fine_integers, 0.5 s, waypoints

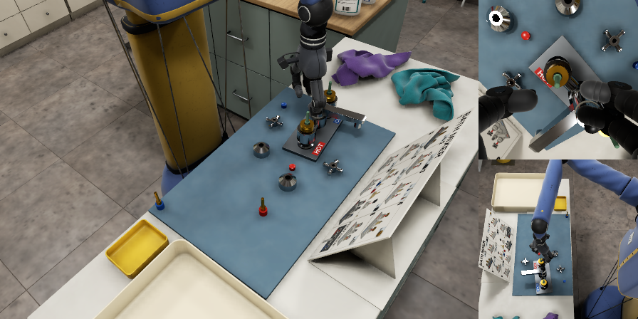R 642 -32 181, 0 0 -100, -88 48 0, 43, tips 0 -33 158, 15 32 160, -15 32 160. Camera 1189 -670 885, -54 39 -74, 64 76 -7
64164,-3208,18086,16035,-26996,62,4307,0,-3348,15842,1517,3193,16023,-1517,3225,16012

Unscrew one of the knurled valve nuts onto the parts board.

64236,-3187,9068,16053,-26985,44,4327,0,-3325,15831,1517,3217,16048,-1517,3251,16037
